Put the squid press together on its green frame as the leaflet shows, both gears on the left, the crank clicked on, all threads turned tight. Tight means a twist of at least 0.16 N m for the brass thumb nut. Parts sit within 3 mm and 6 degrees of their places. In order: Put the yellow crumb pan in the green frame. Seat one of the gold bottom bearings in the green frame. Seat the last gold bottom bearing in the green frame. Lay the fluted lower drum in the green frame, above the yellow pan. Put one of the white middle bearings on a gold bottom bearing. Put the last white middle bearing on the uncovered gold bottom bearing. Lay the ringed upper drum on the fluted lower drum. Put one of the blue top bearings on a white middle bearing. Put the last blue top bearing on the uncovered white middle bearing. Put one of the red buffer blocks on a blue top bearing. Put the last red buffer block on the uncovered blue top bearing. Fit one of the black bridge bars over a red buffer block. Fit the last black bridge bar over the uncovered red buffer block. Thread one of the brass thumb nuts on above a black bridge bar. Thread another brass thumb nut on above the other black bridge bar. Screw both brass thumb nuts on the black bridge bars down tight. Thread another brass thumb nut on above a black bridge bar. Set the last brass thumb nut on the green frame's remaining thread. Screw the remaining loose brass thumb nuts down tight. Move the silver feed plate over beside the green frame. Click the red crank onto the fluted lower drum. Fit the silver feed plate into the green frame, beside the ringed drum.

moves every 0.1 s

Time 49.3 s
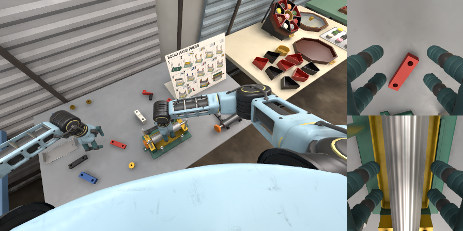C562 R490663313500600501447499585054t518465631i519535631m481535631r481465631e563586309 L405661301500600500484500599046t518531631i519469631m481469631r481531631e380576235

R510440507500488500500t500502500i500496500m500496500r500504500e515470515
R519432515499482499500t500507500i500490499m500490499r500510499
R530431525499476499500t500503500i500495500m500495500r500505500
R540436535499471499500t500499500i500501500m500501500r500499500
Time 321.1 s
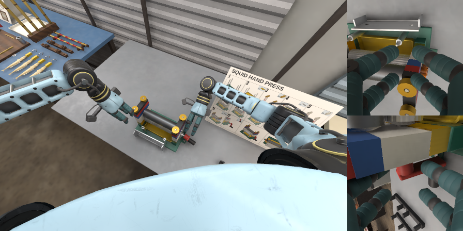C562 R520646309464556426527583550033t519475631i519525631m481524631r481475631e588594293 L452619313525597494416524549013t518515631i519486631m481485631r481515631e384557263

R511500493t500506498i500492498m500490497r500509497
R516499490t500505500i500496500m500495500r500505500e514494495
R517499489i500496500m500495500
R518499489t500503501i500498501m500498501r500502501
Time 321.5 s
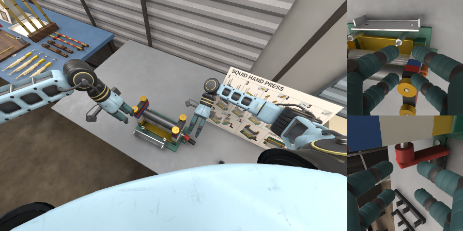C562 R525646306464557426527582550024t519480631i519520630m481519631r481480631e592592291 L452619313525597494416524549013t518515631i519486631m481485631r481515631e384557263

R517500490t500504501i500497501m500496501r500503501
R515501489499500500500t500505500i500496500m500496500r500504500
R511503488t500505500i500496500m500495500r500505500
R504506486t500506500i500495500m500495500r500505500
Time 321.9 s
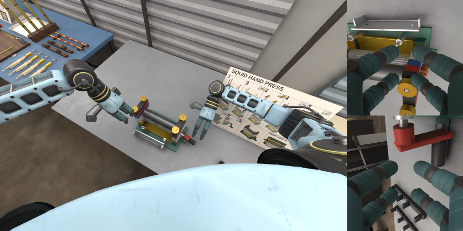C562 R530646303463556426527583549015t519485631i519516631m481514631r481484631e596591288 L452619313525597494416524549013t518515631i519486631m481485631r481515631e384557263

R498509485t500505500m500495500r500505500
R494511484t500505500i500496500m500495500r500505500
R492512485t500505500i500495500m500495500r500505500
R490509490t500505500m500495500r500505500
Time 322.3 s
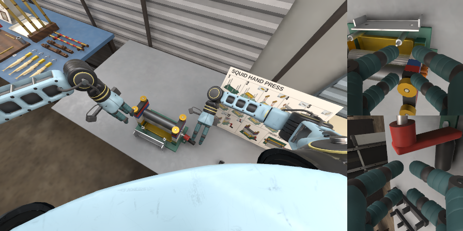C562 R528650298464556425527583549003t519492631i519511631m481509631r481490631e597592287 L452619313525597494416524549013t518515631i519486631m481485631r481515631e384557263

R488505496t500505500i500496500m500495500r500505500
R488500501i500495500r500505500
R489496503r500504500
R490495504i500495500
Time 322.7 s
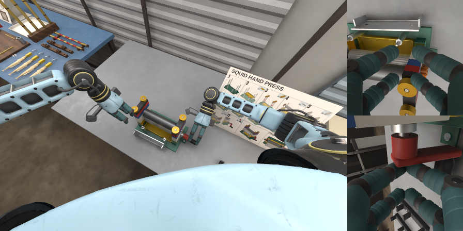C562 R524650298464556425527583549000t519495632i519508631m481507632r481493632e594594287 L452619313525597494416524549013t518515631i519486631m481485631r481515631e384557263

R491496504t500507497i500491496m500489495r500510495
R491498504t500513493i500482490m500480489r500519490
R490498505500501501500t500517491i500476486m500474485r500524486
Rt500521487i500470479m500468478r500530479
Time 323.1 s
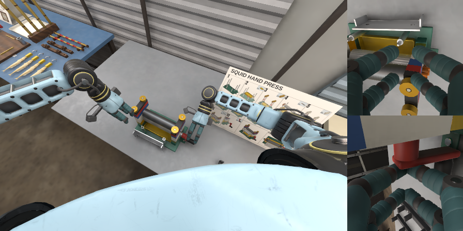C562 R522650300464555425527583548000t518497631i519507631m481505631r481494631e591594289 L452619313524597494416524549013t518515631i519486631m481485631r481515631e383557264

R491498505t501524484i500465474m500464472r500535473
Rt501522486i500466476m500466475r500534475
Rt501523485i500465474m500464472r500535473
hold
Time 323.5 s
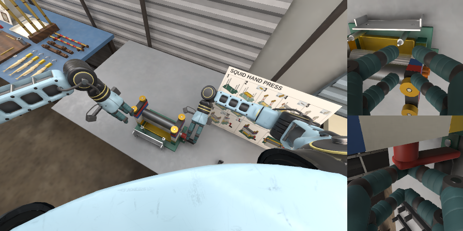C562 R521650300463555425527583548000t518497630i519507631m481504631r481495631e590595290 L451619314524597494416524549013t518515631i519486631m481485631r481515631e383557264

hold
R501498499 L491500498501488497500t500501500i500499500m500499500r500501500
R509496496 L484502495502475493500i500498500r500502500
R517487500 L479510494502459488500t500501500
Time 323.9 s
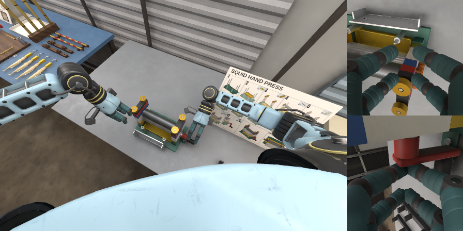C562 R522650299463555425527583548000t518498630i519507631m481504631r481495631e592594288 L450619313527596498412526540014t518516631i519485631m481485631r481515631e381557259

R523478505 L479518492501449483500t500501500i500498500m500498500
R525472510t500521487i500468477m500467476r500533477 L482523491499443478500t500501500
R522471512t500523485i500465474m500465472r500535473 L485525492497441474500t500501500r500501500
R514479510 L487526493495441470500t500501500i500499500
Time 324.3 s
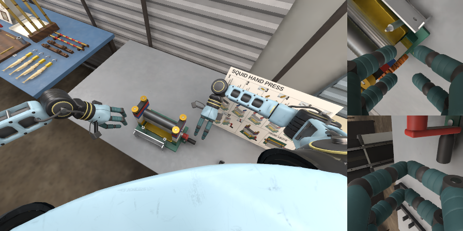C562 R531641303462556426527583549000t518498630i519507631m481504631r481495631e599590288 L444626311544587522416549477017t518517631i519483631m481483631r481517631e375559242

R507488506 L488527494493443466500t500501500i500499500m500499500r500502500
L488528493491446462500t500501500
L490527492490450460500t500502500i500498500m500498500
Rt500517489i500472481m500471480r500529480 L492524493490457462500t500501500m500499500
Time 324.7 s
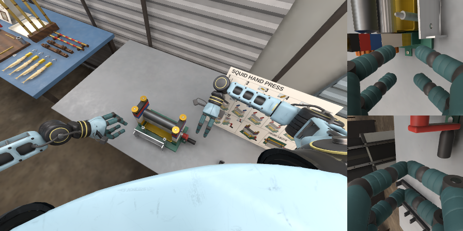C562 R532639304463556426527583549000t518498630i519507631m481504631r481495631e600588288 L442635310558569544469569435020t518518631i519482631m481482631r481518631e374560230

Rt500511493i500480488m500480487r500520488 L493521494490465466500
Rt500504497i500490494m500489494r500510494 L494519495491470470500
Rt500499500i500498498m500497498r500502498 L495520495490473471500t500501500m500499500r500501500
Ri500499499m500497498 L496521494490474468500
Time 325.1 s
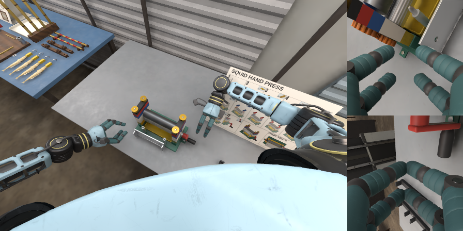C562 R532639304463555426527583549000t518496630i519508630m481505631r481493631e600588288 L441640309562555556511565425022t518519631i519481631m481481631r481519631e375565224

Ri500499499m500497498 L497521493489474464500i500499500e516540473
Rt500501499m500497498r500503498 L499523490488473458500m500499500r500501500e521544472
L503525486486473451500
L510520485486476450500
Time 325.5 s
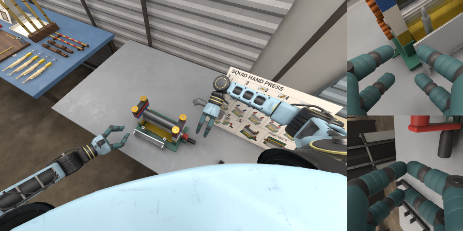C562 R532639304463555426527583549000t518495630i519509630m481506631r481493630e600588288 L442648306565532569561532428024t518520631i519480631m481480631r481520631e381578216

L516512485488480455500
Ri500497499 L515504489492487468500
L510501492495493481500
L505500496498497492500
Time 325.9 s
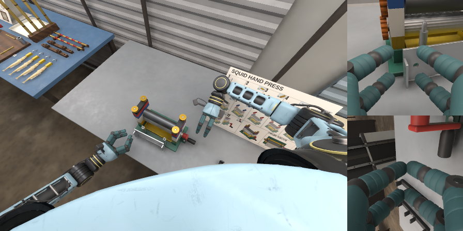C562 R532639304463555426527583549000t518495630i519508630m481506631r481492630e600588288 L445650303563516576577501436024t518520631i519480631m481480631r481520631e387587212

hold
hold
Rt500502500i500497499
hold
L501499499
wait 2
L503508503t500499500i500501500m500501500r500499500
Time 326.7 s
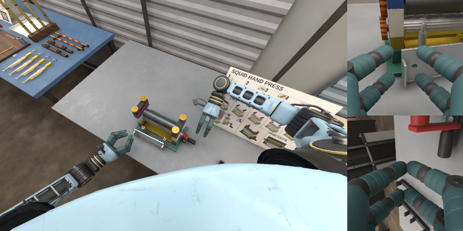C562 R532639304463555426527583548000t518495630i519509631m481506631r481492630e600588288 L446650302563516576577500437024t518520631i519480631m481480631r481520631e387588211

L506518506
L509523510501500499500t500493498i500510497m500511496r500489497
L510524511t500496500i500504500m500504500r500496500
L511520512t500493497i500510496m500511496r500489496
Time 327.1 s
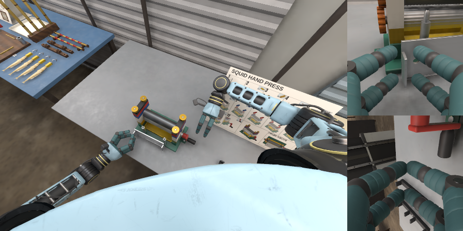C562 R532639304463556426527583549000t518495630i519509631m481506631r481492630e600588288 L448656305563514577577500437014t518515630i519485630m481486630r481514630e391594214

Ri500496498 L510514511t500483493i500524489m500524488r500476488
L507508508t500501501i500498501m500498501r500502501
L504504504i500493504r500508504
Ri500496499 Lt500508504i500490505m500489505r500511505
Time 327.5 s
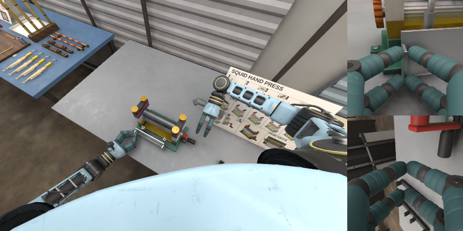C562 R532639304463556426527583549000t518495630i519508630m481506631r481492630e600588288 L450660308563514577577500437007t519512630i519489629m481490629r481510629e394597217

Lt500498501i500499502m500500502r500500502
Lt500495500i500503501m500503501
Rt500502499 Lt500493499i500506500m500505500r500495500
Lt500494500i500506500m500505500r500495500
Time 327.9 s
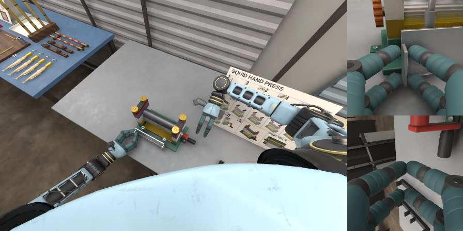C562 R532639304463555426527583548000t518495631i519508631m481506631r481492630e600588288 L450660309563514577577500437007t519511631i519487631m481489631r481511631e394598217

Lt500495500i500506500m500505500r500495500
Lt500499500i500503500m500505500r500495500
Lt500493497i500511495m500510496r500490496
Lt500480488i500530480m500529481r500471481
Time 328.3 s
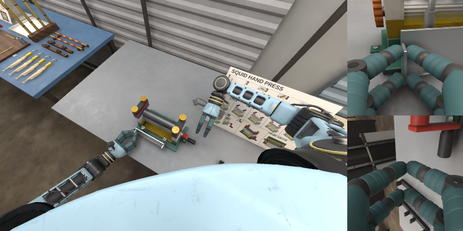C562 R532639304463555426527583548000t518495630i519508631m481506631r481492630e600588288 L450660309563514577577500437000t519507631i519491632m481492632r481508632e394598217

Lt500469478i500543462m500541463r500458463
Lt500468475i500545457m500543457r500456457
Li500544458m500543458r500457458
Lm500542459
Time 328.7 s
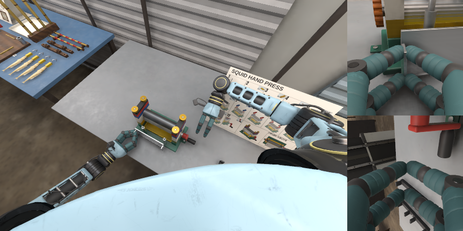C562 R532639304463555426527583548000t518495630i519508631m481506631r481492630e600588288 L450660309563514577577500437000t519506630i519493631m481494630r481506630e394598217

Lr500458459
hold
Rm500497498
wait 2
Lt500483490i500527483m500526483r500474483
Lt500499500i500499500m500499500r500500501
Lt500502500i500498500m500498500r500502500
Lt500504500i500496500m500496500r500504500
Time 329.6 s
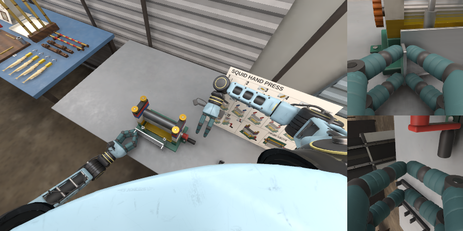C562 R532639304463555426527583548000t518495630i519508631m481506630r481493630e600588288 L450660309563514577577500437002t519508631i519490631m481491631r481508631e394598217

Lt500507499i500494499m500493499r500507499
Lt500509500i500493500m500492500r500508500
Ri500497498 Lt500506500i500495500m500495500r500506500
Lt500502501
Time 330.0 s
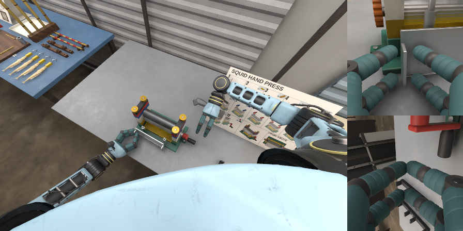C562 R532639304463555426527583548000t518495630i519508631m481506630r481493630e600588288 L450660309563514577577500437016t519516630i519484631m481484631r481515631e394598217

Lr500501500
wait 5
L500500499
hold
hold
L501500501500501500500t500499500i500501500m500501500r500499500
Ri500496499 L502500503500502500500
L503500505501503500500t500496498i500506498m500506498r500494498
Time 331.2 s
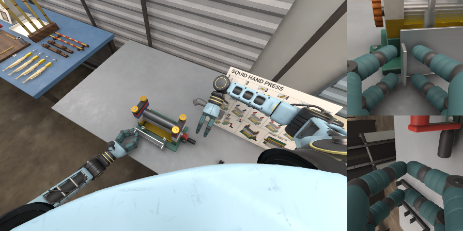C562 R532639304463555426527583549000t518495630i519509630m481506630r481493630e600588288 L451660309563514576577500436015t519515631i519484631m481485631r481516631e394598218

L503500506501503500500t500501500i500501500m500501500r500499500
L502500504t500501500m500499500
Lm500498501r500502501
hold
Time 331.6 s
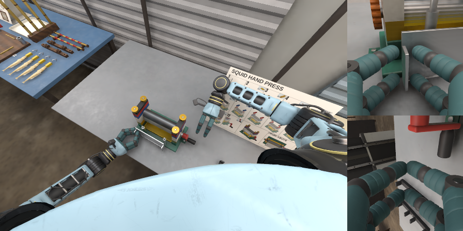C562 R532639304463555426527583548000t518495630i519509631m481506630r481493630e600588288 L451660311565514574575500434013t519515631i519486631m481486630r481514631e395598220

Lt500496500i500504500m500504500r500496500
Lm500504500r500496500
Lt500496500i500504500m500504500r500496500
Lt500496500i500504500m500504500r500496500
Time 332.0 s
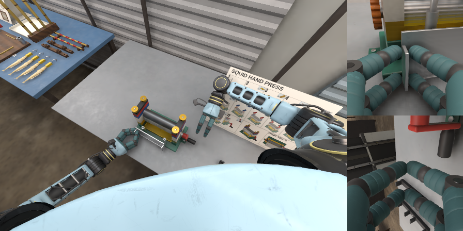C562 R532639304463555426527583548000t518495630i519509631m481506630r481493630e600588288 L451660311565514574575500434006t519511631i519489631m481489631r481511631e395598220

Lt500496500i500504500m500504500r500496500
Lt500496500i500504500m500504500r500496500
Lt500496500i500499500m500504500r500501500
Lt500494497i500510495m500509496r500490495
Lt500481489i500530481m500528482r500471481
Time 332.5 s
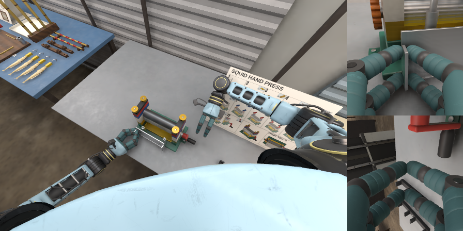C562 R532639304463555426527583549000t518495630i519509631m481506630r481493630e600588288 L451660311565514574575500434000t519507631i519491631m481492631r481509631e395598220

Lt500471479i500543464m500541464r500458464
Lt500469476i500544459m500543459r500456459
Lt500470477
Lr500457460
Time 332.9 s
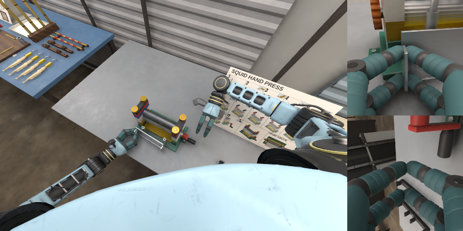C562 R532639304463555426527583548000t518495630i519509631m481506630r481493630e600588288 L451660311565514575575501434000t519506630i519493630m481494630r481507630e395598220

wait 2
L498494495
L495489491
L488482491
R500499499 L480478493
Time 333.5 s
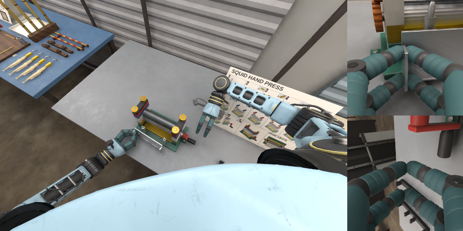C562 R532639304463555426527583548000t518495630i519509631m481506630r481493630e600588288 L450657309565514575575501434000t519506630i519493630m481494630r481507630e392596218

L469476500
L459476509
L450478518
L444480523
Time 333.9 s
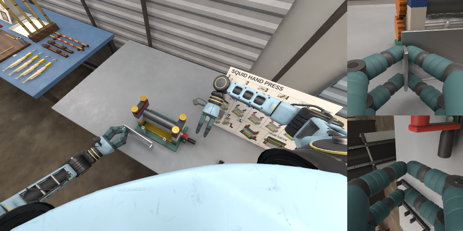C562 R532639304463555426527583548000t518495630i519509631m481506630r481493630e600588288 L438650311565514574575501434000t519506630i519493630m481494630r481507630e386588219

L440482526
L439483527
L445484524
L454486520500498500500
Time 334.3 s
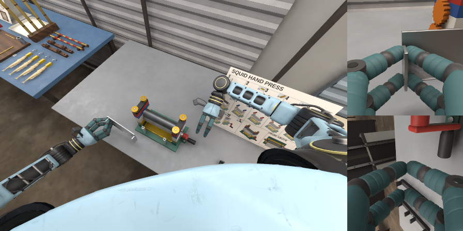C562 R532639304463555426527583549000t518495630i519509631m481506630r481493630e600588288 L419645319566514574575501434000t519506630i519493630m481494630r481507630e383583224

L465490514497488502500
L473493509494477503500
L479495505490468505500
L484498502486463505500
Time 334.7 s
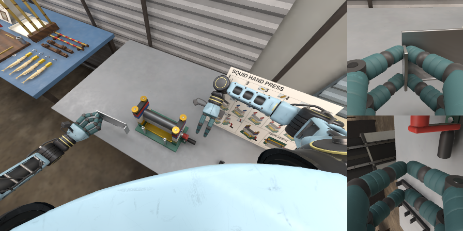C562 R532639304463555426527583548000t518495630i519509631m481506630r481493630e600588288 L409642324554518583584500446000t519506630i519493630m481494630r481507630e381580221

L489500502481462503500
L492502500477464501500e550551447
L492503498473467498500e573570455
L487503495471469497500e581571475
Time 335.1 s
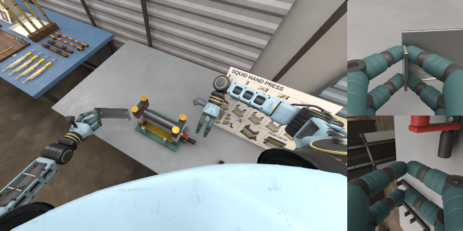C562 R532639304463555426527583548000t518495630i519509631m481506630r481493630e600588288 L405643327513540591599496488000t519506629i519493630m481494630r481507630e392591207

L487505495469471494500e569558502
L491506497467473492500e548542525
L496507500465477489500
L499507502464481488500
